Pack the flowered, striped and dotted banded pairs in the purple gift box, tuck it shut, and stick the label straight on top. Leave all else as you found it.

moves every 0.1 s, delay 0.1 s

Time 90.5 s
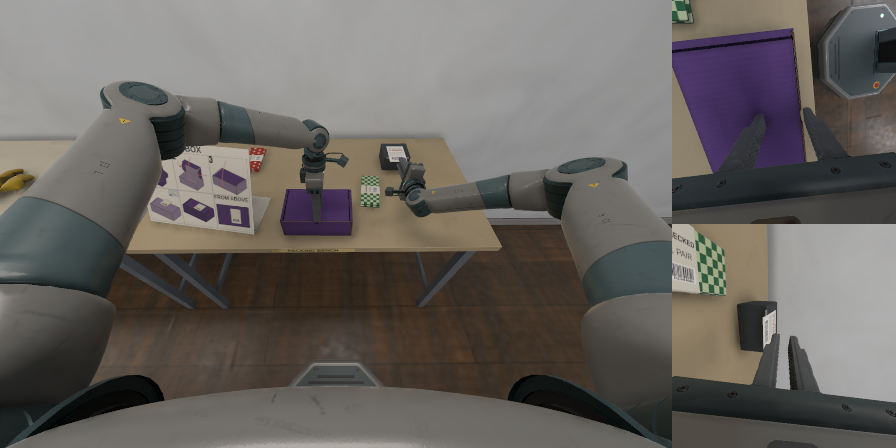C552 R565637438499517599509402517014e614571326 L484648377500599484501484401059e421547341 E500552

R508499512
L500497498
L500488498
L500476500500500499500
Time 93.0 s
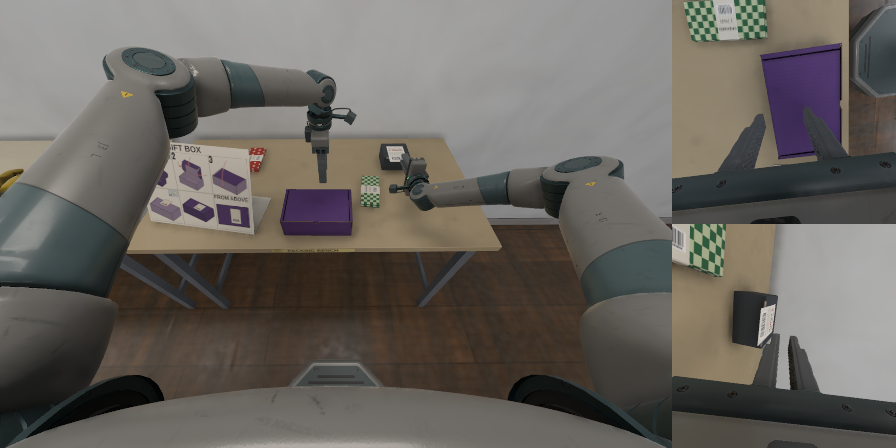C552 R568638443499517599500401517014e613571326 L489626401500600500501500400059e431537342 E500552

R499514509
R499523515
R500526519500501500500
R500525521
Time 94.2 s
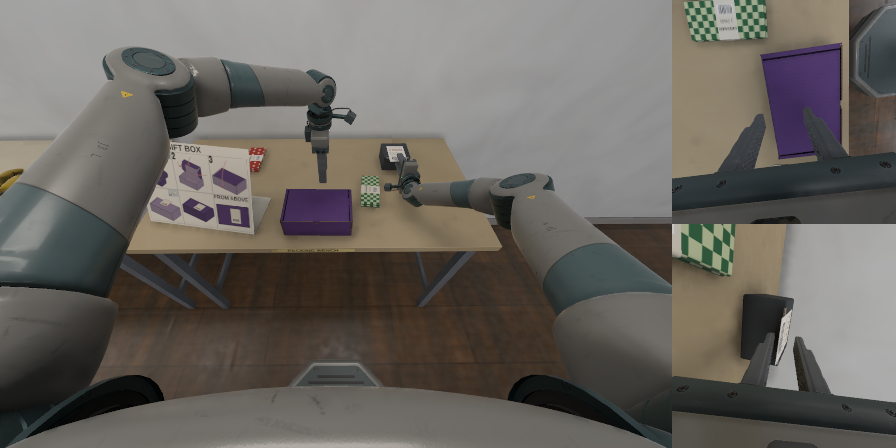C552 R569650458499517599500401517030e596584331 L489626401500600500501500400059e431537342 E500552

hold
hold
R499499498500500500470 L499499499500500500460
L499499499500500500460
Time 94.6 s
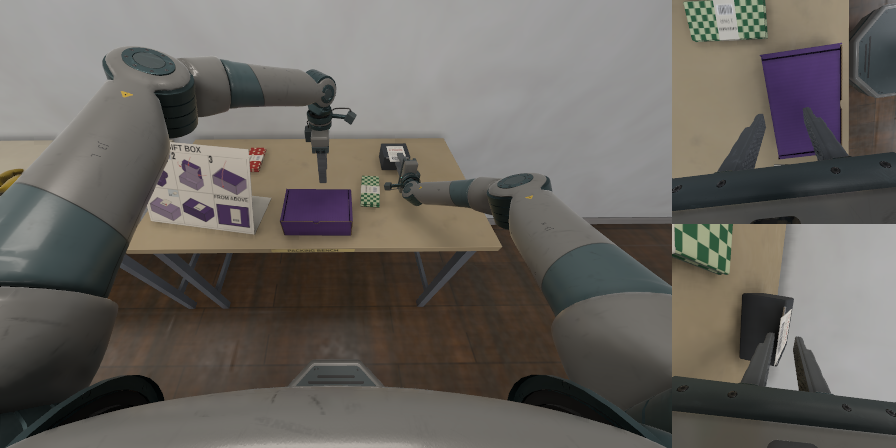C552 R569650459499517598500402517030e596585331 L489625401500600500501500400058e431537342 E500552

L499499498500500500460
L499499498500500500481
hold
hold
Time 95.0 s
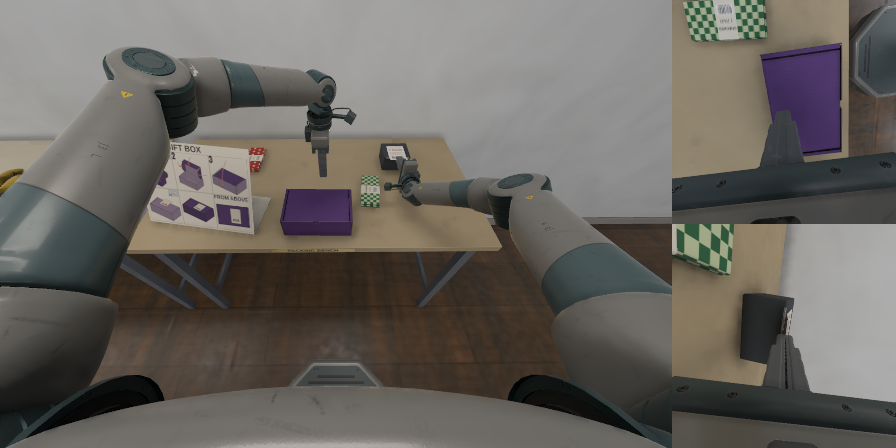C552 R569650459499517598500402517000e596585331 L489626401500600500501500400000e431537342 E500552

R499495497 L497499497
R499491492 L494499494
R499483486 L489499490
R499474479 L484499485
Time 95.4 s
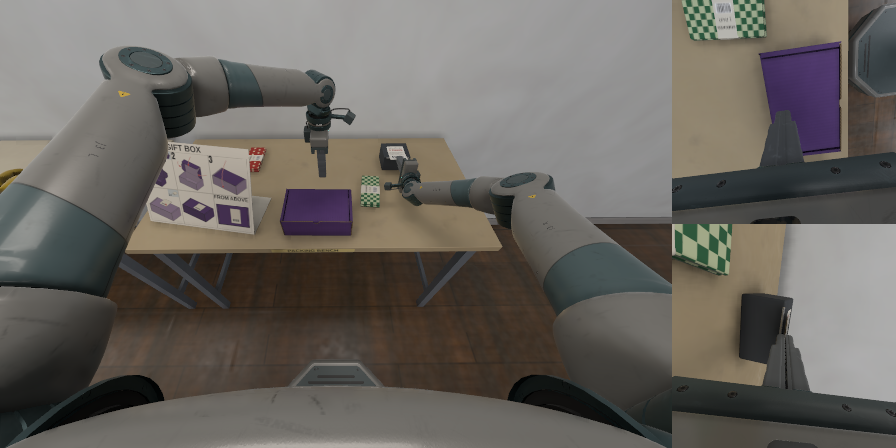C552 R569649457499518598500402518000e597584330 L488626400500600499501499400000e430537341 E500552

R500462477e528469497 L479499481
R499451476e531461495 L475499478
R492444474e528458496 L472499476
R480445471e521460497 L471499475
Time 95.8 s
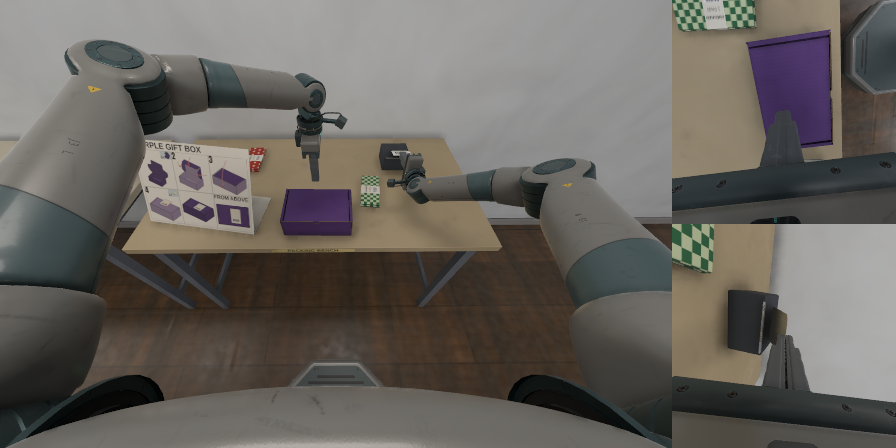C552 R569638451500517598500402517000e606575329 L482626395500600500501500400000e422535340 E500552

R466454466e509468501 L471500474500500500500
R455466460e499479504 L470500474
R447478456e492488506 L470500474
R444487453e484497509 L470500474
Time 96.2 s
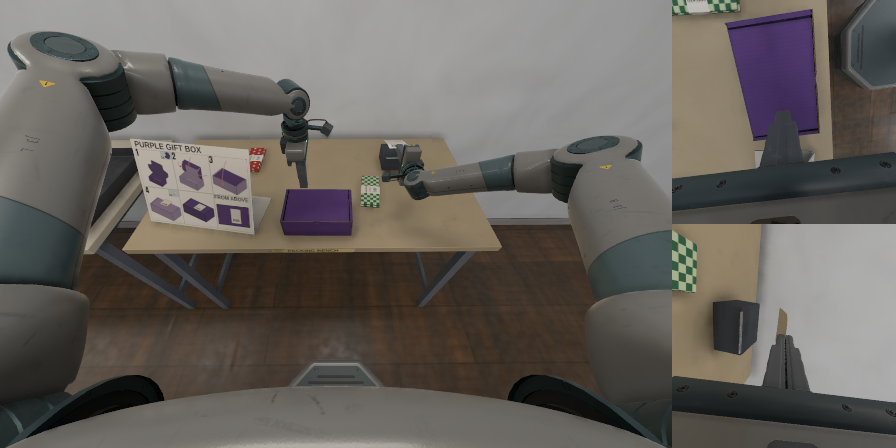C552 R558624440499518598500402518000e612563329 L472626387500600500501500400000e410532337 E500552

R443491452e479501511 L470500474
R442494452501500499500e475505512 L470500474500500500500
R443496451e470510513 L471500474
R442498451e465512514 L471499474
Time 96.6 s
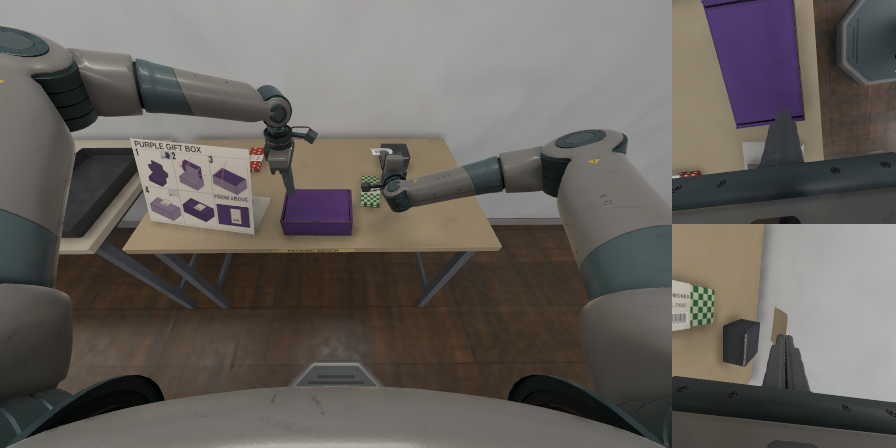C552 R540621425499517598500402517000e607561331 L463626379500600500501500400000e399529333 E500552

R443499452e461514514 L471500474
R443501452e459517513 L471500474
R444503452500501500500e455520512 L471500474
R444504451e451521511 L471500474
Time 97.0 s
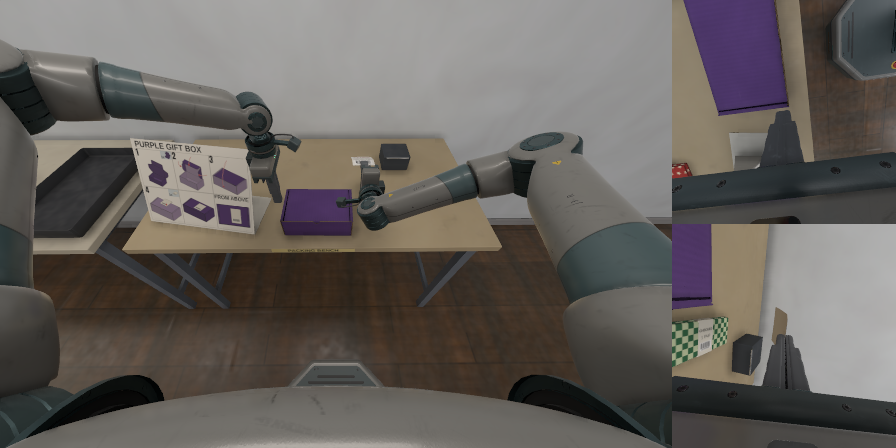C552 R522621410500517599499401517000e596565336 L454626372500600501501501400000e389528327 E500552

R444506451e448524509 L472500474
R444507452e446524507 L472500475
R445512453e444529503 L474499476
R447517454e443530500 L477499478
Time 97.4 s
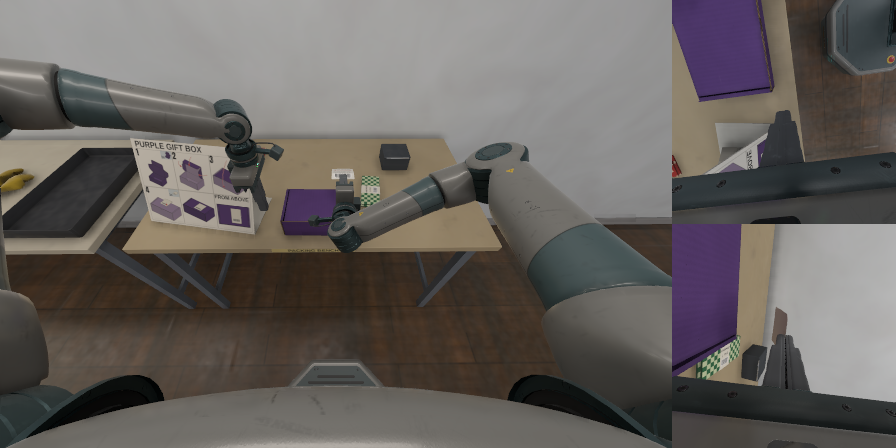C552 R504624395500517598499402517000e581572339 L445627364500600501501501400000e379527321 E500552

R455523460 L481499482
R467526471 L486499486
R481523482 L491499491
L496499494
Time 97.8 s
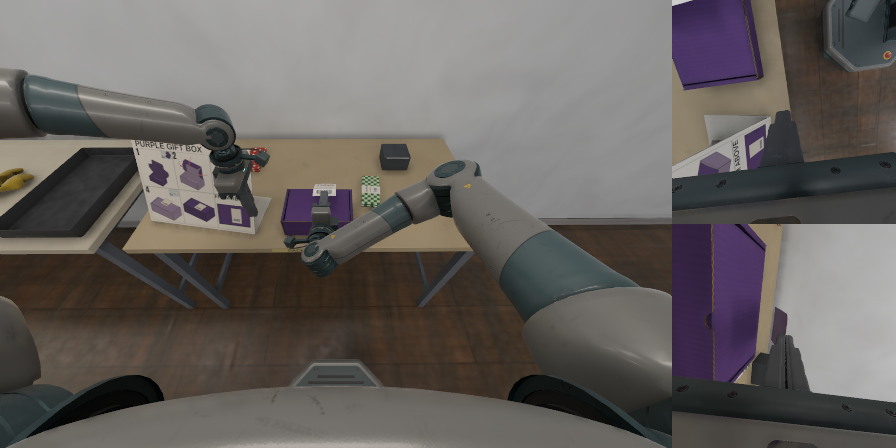C552 R490631383501517599499401517000e564582339 L439627359500600501501501400000e373527316 E500552

hold
hold
hold
hold
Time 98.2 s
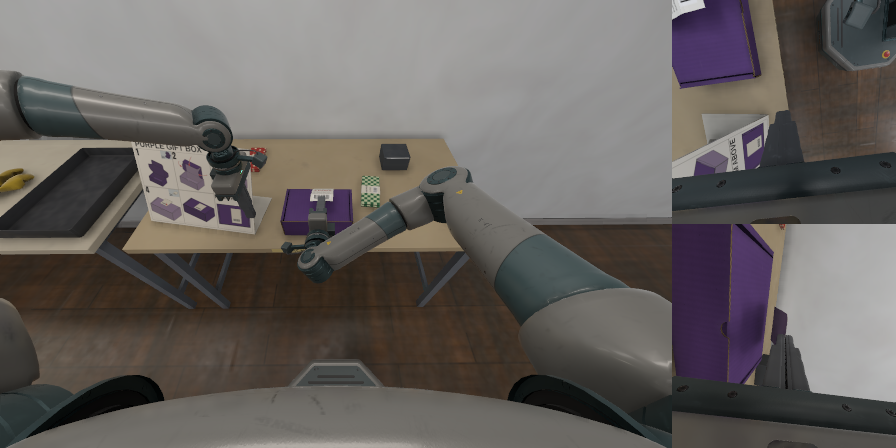C552 R488634382500517599499401517000e561586337 L438627358500600500501500400000e371528315 E500552

hold
R501499499
R503499499 L503499500
hold
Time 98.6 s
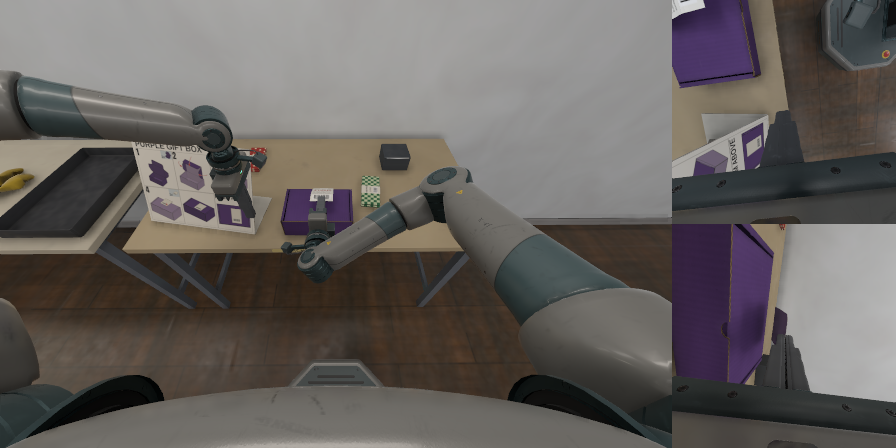C552 R488634382500517599499401517000e561586337 L437627358500600500501500400000e371528315 E500552

hold
hold
hold
L510496507
L521493516
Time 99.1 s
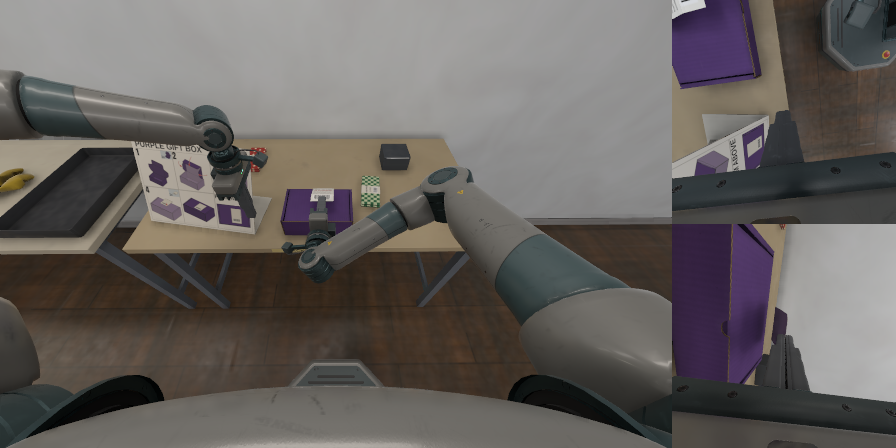C552 R489634382500517599499401517000e562586337 L438627358500600500501500400000e371528315 E500552

L536489528e537495527
L547487537e548495533
L553486542e555496535
L556485545501501500500e558499534
